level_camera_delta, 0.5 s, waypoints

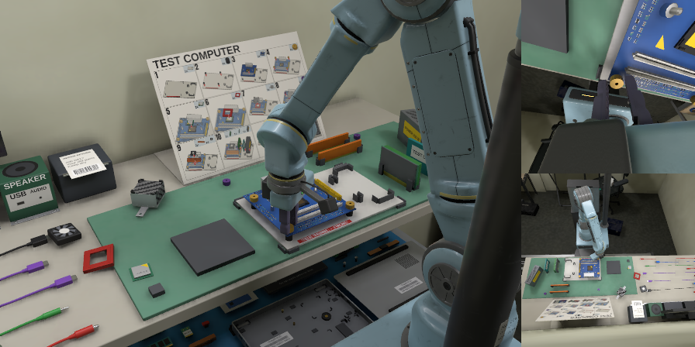R 36 570 783, 0 100 0, 48 0 88, 22. Base. Camera 625, -1 50 86, 100 2 0

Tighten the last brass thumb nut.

R512500501500375500500
